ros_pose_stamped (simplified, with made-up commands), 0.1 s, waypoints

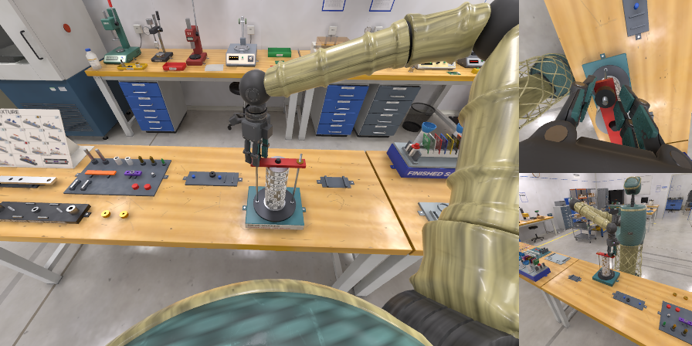R 639 -150 317, -1 0 -100, 66 -75 -1, 42. Base. Head -15 46. Camera 128 -22 781, 67 -18 -72, -26 -97 0
pose: {position: {x: 0.6389, y: -0.1501, z: 0.3174}, orientation: {x: -0.935, y: -0.355, z: 0.002, w: 0.002}}
gripper: {position: 0.0420}
base: {forward: 0.0000, left: 0.0000, turn_left: 0.000}
head: {pan: -0.264, tilt: 0.806}

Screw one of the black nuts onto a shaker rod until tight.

pose: {position: {x: 0.6389, y: -0.1490, z: 0.3179}, orientation: {x: -0.768, y: -0.640, z: 0.002, w: 0.002}}
head: {pan: -0.251, tilt: 0.806}
